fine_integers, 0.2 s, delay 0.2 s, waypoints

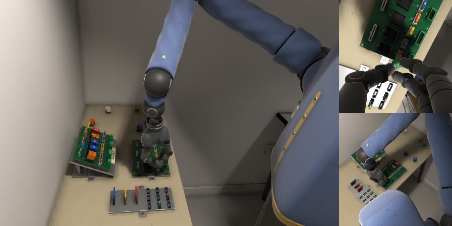R 581 -40 82, -4 -15 -99, -66 -74 14, 0, tips 0 -12 176, 15 17 179, -15 2 175. Base. Camera 312 745 748, 25 -84 -47, -94 -32 7
58079,-3970,8151,27897,-10637,186,0,0,-1199,17610,1517,1654,17855,-1517,240,17451,0,0,0

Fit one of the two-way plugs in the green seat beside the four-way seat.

55743,-7478,7412,29321,-2672,-1127,0,0,-274,17206,1517,-15,17177,-1517,40,17378,5,9,7
